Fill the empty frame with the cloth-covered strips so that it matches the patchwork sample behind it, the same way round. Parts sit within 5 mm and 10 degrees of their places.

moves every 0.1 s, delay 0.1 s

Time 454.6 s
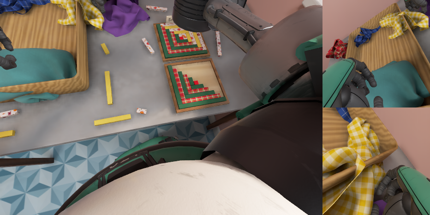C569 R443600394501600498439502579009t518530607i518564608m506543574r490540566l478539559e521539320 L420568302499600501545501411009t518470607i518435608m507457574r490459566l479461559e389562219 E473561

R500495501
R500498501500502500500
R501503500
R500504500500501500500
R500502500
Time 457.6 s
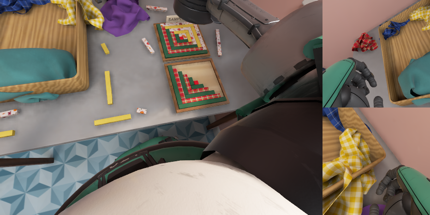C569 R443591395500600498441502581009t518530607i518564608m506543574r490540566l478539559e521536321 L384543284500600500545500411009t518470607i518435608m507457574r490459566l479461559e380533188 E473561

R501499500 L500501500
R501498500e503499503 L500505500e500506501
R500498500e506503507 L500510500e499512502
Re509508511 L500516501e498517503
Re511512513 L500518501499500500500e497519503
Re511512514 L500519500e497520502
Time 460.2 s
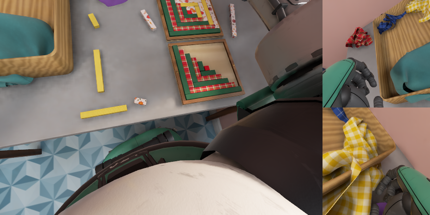C573 R447580388501600498441502581009t518530607i518564608m506543574r490540566l478539559e532530323 L388539278500600500544500410009t518470607i518435608m507457574r490459566l479461559e381528181 E473561

R490505493
R492506493
R497506498
R500505500
R500505500t500503500i501497500
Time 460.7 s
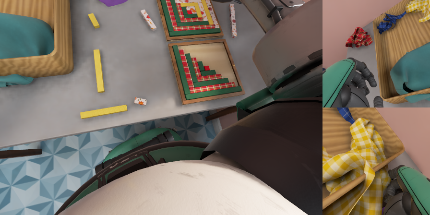C573 R444583386501600498441502581009t518530607i518564608m506543574r490540566l478539559e530531322 L388539278500600500544500410009t518470607i518435608m507457574r490459566l479461559e381528181 E473561

Rt500505500i501495500
R500502500i501495500
Ri500494500
Rt500498499i500498499
Rt500501498i500496498m500500499r500500499
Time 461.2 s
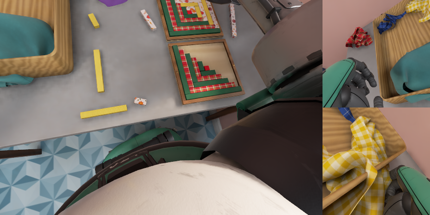C573 R444584387501600498441502581003t518533607i518560609m506543574r490540566l478539559e530532322 L388539278500600500544500410009t518470607i518435608m507457574r490459566l479461559e381528181 E473561

R500501499t500505497i501494497m501500497r500500497l501500497
Rt500507497i501493497
Rt501507497m500500497r500500497
Rm500500497r500500497l501501498
R500497500m500500497r500500497l501501498
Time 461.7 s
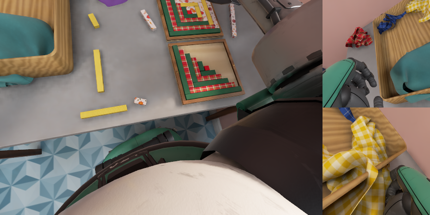C573 R444584386501600498441502581003t517533607i518559608m507543571r490540563l479539556e530532322 L388539278500600500544500410009t518470607i518435608m507457574r490459566l479461559e381528181 E473561

R501492500m500500497r500500497l500501498
R502480499500499500500
R506467496500496500500m500500497r500501497l500500498
R514456489500489500500e526482507
R524454483500483500500m500500497l500501498e539482508
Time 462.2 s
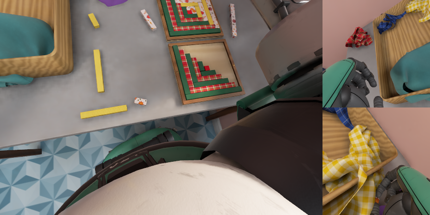C573 R446575385501600498438502579003t518533607i518559608m507543566r491540558l479540553e533529323 L388539278500600500544500410009t518470607i518435608m507457574r490459566l479461559e381528181 E473561

R534457476500476500500
R540466471499470500500m500501498r499501499
R545476467499466500500
R547485465498464499500
R549492463498463499500m500501500r500502499l500501499
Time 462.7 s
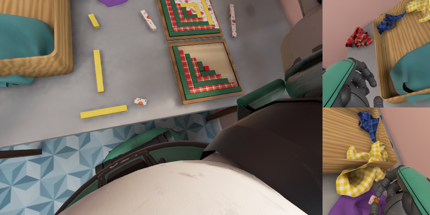C573 R464558371501600500409501541004t518533607i518559608m507544563r490541557l478541551e557525325 L388539278500600500544500410009t518470607i518435608m507457574r490459566l479461559e381528181 E473561

R549498463498463500500e543506489
R549505463499463500500e540506488
R548511464499464499500e534507487
R541523469498469499500e527510488
R533530475498475500500
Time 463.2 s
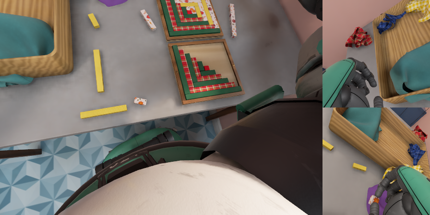C573 R488559353502600502402503479004t518533607i518559608m507545563r490543556l478542551e578528320 L388539278500600500544500410009t518470607i518435608m507457574r490459566l479461559e381528181 E473561

R521533484498484499500
R511527492499491499500
R504516497
hold
R500501499499500500500
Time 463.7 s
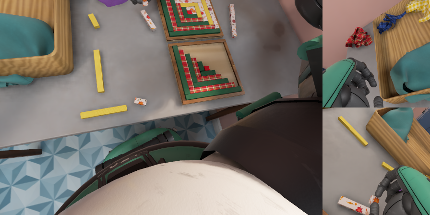C573 R496572347503600501409503460004t518533607i518559608m507545563r490543556l478542551e585532316 L388539278500600500544500410009t518470607i518435608m507457574r490459566l479461559e381528181 E473561

hold
R500501500
L500497500
R500501500e500495498 L500494499e500496500
Re500491497 L500490499e501492499
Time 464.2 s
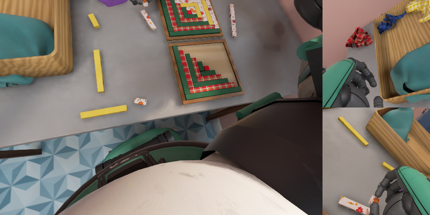C573 R496572347503600500409502460004t518533607i518559608m507545563r490543556l478542551e585533316 L388538278500600500544500410009t518470607i518435608m507457574r490459566l479461559e381528181 E473561

Re499488496 L501486499e502489499
Re498488496 L501485499e502489501
R500501500e498485495 L500482500e502487501
Re498484494 L500481500e502485501
R500501499e497483494 L500479500e503483501
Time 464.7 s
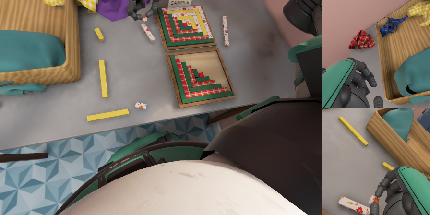C571 R494582351503600500409502459004t518533607i518559608m507545563r490543556l478542551e582537318 L387540281500600500545500411009t518470607i518435608m507457574r490459566l479461559e380533185 E473561

Re497482494 L500478500e503483501
R501501499e496482494 L500478500e503483501
Re496483494 L500479500e503483501
Re496484495 L500481500e503483500
R500500500e496485495 L500482500e503485501
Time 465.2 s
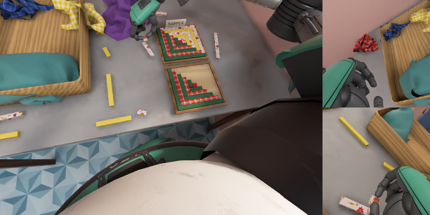C568 R490596356503600500409502459004t518533607i518559608m507545563r490543556l478542551e577542321 L384543285500600500545500411009t518470607i518435608m507457574r490459566l479461559e379538191 E473561

Re496487496 L500483501e503486501
R500498500501500500500e497488496 L500485501e502488501
Re498492497 L500489500e502491501
Re499493498 L500492500e502494501
R500499499
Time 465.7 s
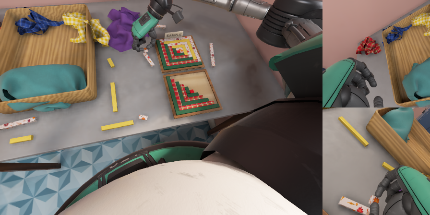C567 R488605360503600500409503459004t518533607i518559608m507545563r490543556l478542551e573545323 L382545289500600500546500411009t518470607i518435608m507457574r490459566l479461559e379540195 E473561

hold
hold
L500498500
hold
hold
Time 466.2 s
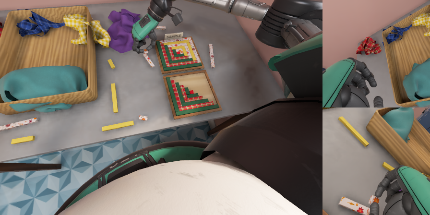C567 R488606360503600501409503459004t518533607i518559608m507545563r490543556l478542551e573544322 L382545289500600500546500411009t518470607i518435608m507457574r490459566l479461559e379540195 E473561

R514499491500490500500
R529499480500479500500
R544500469500469500500
R551499463499463500500
R555500460499460500500e528491487
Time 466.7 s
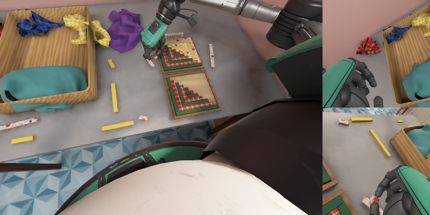C567 R501606351502600502426503432004t518533607i518559608m507545563r490543556l478542551e578544320 L382545289500600500546500411009t518470607i518435608m507457574r490459566l479461559e379540195 E473561

R556499460499459500500e528489486
R556499460498459500500e528488484
R556501459498459499500
R553504461498461499500
R548508465498465499500
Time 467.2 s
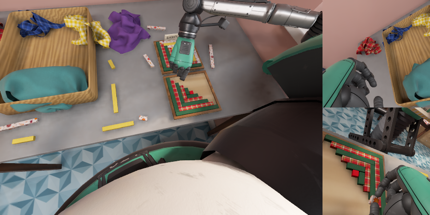C567 R528607331500600503488503401004t518533607i518559608m507545563r490543556l478542551e593539312 L382546289500600500546500411009t518470607i518435608m507457574r490459566l479461559e379540195 E473561

R535513475498474499500
R522516484499484500500
R510512492499492500500
hold
hold
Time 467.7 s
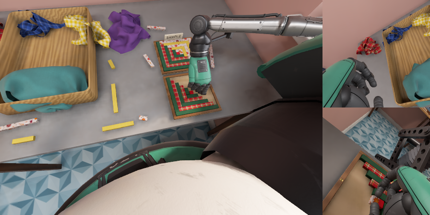C567 R541613321499600502521502402004t518533607i518559608m507545563r490543556l478542551e600537307 L382545289500600500546500411009t518470607i518435608m507457574r490459566l479461559e379540195 E473561

hold
R501505499
R502510499
R501511499
R499507499
R496503494
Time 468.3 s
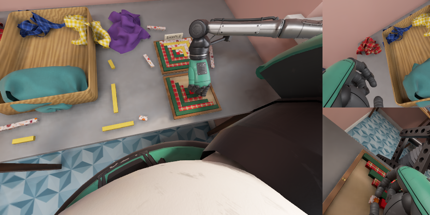C567 R542616321500600501521501402004t518533607i518559608m507545563r490543556l478542551e599538307 L382545289500600500546500411009t518470607i518435608m507457574r490459566l479461559e379540195 E473561

R495501490t500505497i501495497
R496499491t500502499i500498499
R498499496t500499500i500501500
Ri500502500
Rt500497500i500503500
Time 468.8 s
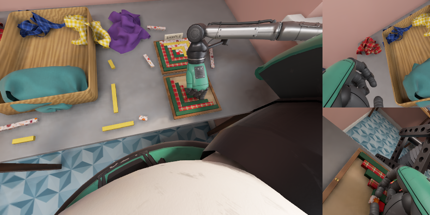C566 R540617318500600501521501402005t518532607i518559608m507545563r490543556l478542551e599539307 L382545289500600500546500411009t518470607i518435608m507457574r490459566l479461559e379540195 E473561

Rt500497500i499505500m500499504r500499502l500499501
Rt500499500m500498507r500498506l501497503
Rm500498507r500499504l500498504
Rm500500506r500497504l501499506
R500499500m500500504r500498504l500499505
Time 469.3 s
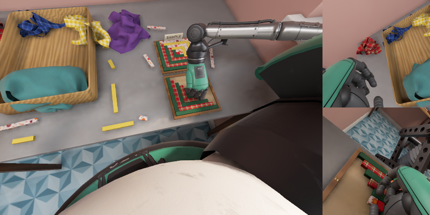C567 R540617318500600501521501402009t518530607i518564608m507543569r490541560l478540554e599539307 L382545289500600500546500411009t518470607i518435608m507457574r490459566l479461559e379540195 E473561

R500496500
R499492499500501500500m500500502l500500502
R491484495500503500500r500500502
R480478489500504500500
R463480481501507500500r500501501
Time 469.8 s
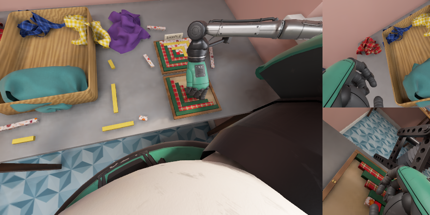C567 R539613317500600501520501402009t518530607i517565608m507543574r490539565l478539559e600538307 L382545289500600500546500411009t518470607i518435608m507457574r490459566l479461559e379540195 E473561

R450487474501510500500r500501501e480509516
R443494470500512500500e472513520
R441498469500513500500
R441500469500513501500
R442501469500513501500
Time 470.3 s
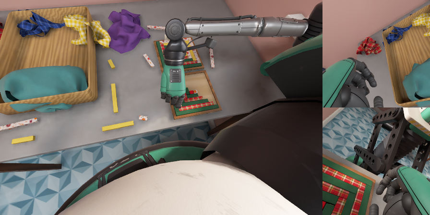C567 R515607305501600503503503400009t518530607i517565608m507543574r490540566l478539559e589543314 L382545289500600500546500411009t518470607i518435608m507457574r490459566l479461559e379540195 E473561

R446506471500512501500
R451512474500510501500e462518509
R465517481500507501500e472514505
R479519489500505501500
R492514495
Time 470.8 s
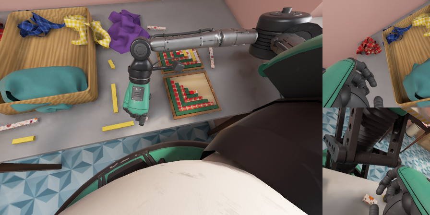C566 R489612292501600503485503401009t518530607i517565608m507543574r490540566l478539559e570553320 L382546289500600500546500411009t518470607i518435608m507457574r490459566l479461559e379540195 E473561

hold
R500501500
hold
R499499499500499500500
R497495498500494500500
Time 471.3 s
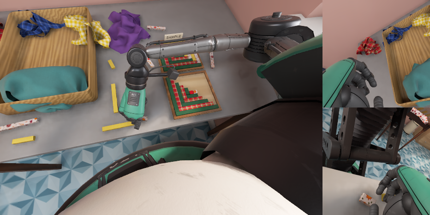C567 R487615290501600502482503402009t518530607i517565608m507543574r490540566l478539559e568555320 L382545289500600500546500411009t518470607i518435608m507457574r490459566l479461559e379540195 E473561

R494493497500488501500
R493498497500487501500
R494505498500489500500
R496506498
hold
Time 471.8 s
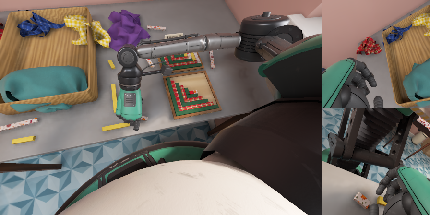C567 R484615289500600502498502400009t518530607i517565608m507543574r490540566l478539559e562556321 L382545289500600500546500411009t518470607i518435608m507457574r490459566l479461559e379540195 E473561

R500500500
hold
hold
hold
R501503503501512500500
R502506506501522500500
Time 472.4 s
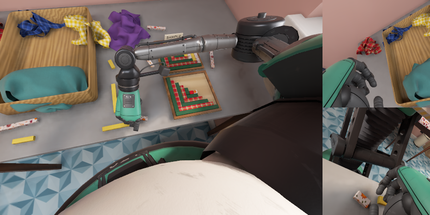C567 R484615289500600502499502400009t518530607i517565608m507543574r490540566l478539559e561556321 L382545289500600500546500411009t518470607i518435608m507457574r490459566l479461559e379540195 E473561

R503507504500518500500
R501506501
R500505500
R500505500t500503500i501497500
R500504500t500505500i501495500
